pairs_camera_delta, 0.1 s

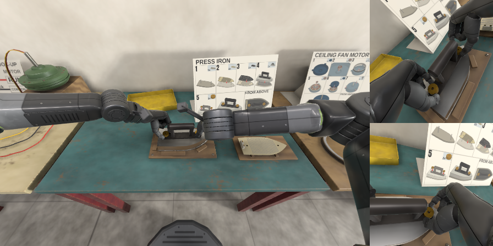R 57 38 519, -27 57 78, 41 -66 62, 13, tips 14 27 124, 15 66 125, 6 43 72, -10 40 64, -21 39 57. L -80 42 517, 24 77 59, -55 60 -57, 13, tips 15 -27 124, 15 -67 125, 7 -43 73, -10 -40 65, -21 -39 58. Base. Head 0 37. Camera 480, 0 -68 -73

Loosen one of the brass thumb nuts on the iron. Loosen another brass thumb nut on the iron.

R: position x=-2 y=+1 z=+1 rotation rx=-0.1 ry=+13.7 rz=+14.0 grip=-1 thumb thumb_x=+1 thumb_y=+1 thumb_z=+0 index index_x=+0 index_y=-2 index_z=+0 middle middle_x=+0 middle_y=+1 middle_z=+2 ring ring_x=+0 ring_y=+0 ring_z=+3 little little_x=+0 little_y=+0 little_z=+2 | L: position x=-1 y=-1 z=+0 rotation rx=+0.2 ry=+8.0 rz=+7.9 grip=-4 thumb thumb_x=+0 thumb_y=-3 thumb_z=+0 index index_x=+0 index_y=+3 index_z=+0 middle middle_x=+0 middle_y=-1 middle_z=+1 ring ring_x=+0 ring_y=+0 ring_z=+0 little little_x=+0 little_y=+0 little_z=+2 | base forward=+0 left=+0 turn_left=+0.0
